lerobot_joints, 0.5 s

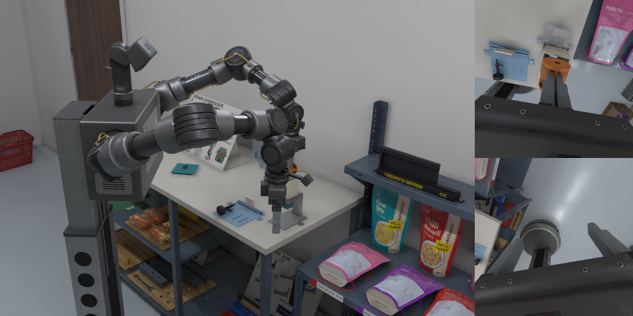R joints 126 33 -126 96 -72 28 147, 550 -314 1105, 0 0 -100, 0 -100 0, 110. L joints 116 11 -126 79 -65 31 -157, 604 160 1061, 0 0 -100, 71 -70 0, 2. Torso joints 768. Base. Camera 516 -1604 1854, -5 92 -40, 100 6 0
{"right_j1.pos": 125.6, "right_j2.pos": 33.3, "right_j3.pos": -126.3, "right_j4.pos": 95.5, "right_j5.pos": -72.3, "right_j6.pos": 27.6, "right_j7.pos": 147.0, "right_grip.pos": 100, "left_j1.pos": 116.5, "left_j2.pos": 11.1, "left_j3.pos": -125.5, "left_j4.pos": 79.5, "left_j5.pos": -65.2, "left_j6.pos": 30.8, "left_j7.pos": -157.4, "left_grip.pos": 2, "t1.pos": 767.6, "forward.pos": 0.0, "left.pos": 0.0, "turn_left.pos": 0.0}

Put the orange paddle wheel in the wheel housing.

{"right_j1.pos": 125.6, "right_j2.pos": 33.3, "right_j3.pos": -126.3, "right_j4.pos": 95.5, "right_j5.pos": -72.3, "right_j6.pos": 27.6, "right_j7.pos": 147.0, "right_grip.pos": 100, "left_j1.pos": 115.6, "left_j2.pos": 11.2, "left_j3.pos": -125.6, "left_j4.pos": 79.7, "left_j5.pos": -64.6, "left_j6.pos": 29.9, "left_j7.pos": -157.1, "left_grip.pos": 0, "t1.pos": 767.6, "forward.pos": 0.1, "left.pos": 0.0, "turn_left.pos": 0.0}
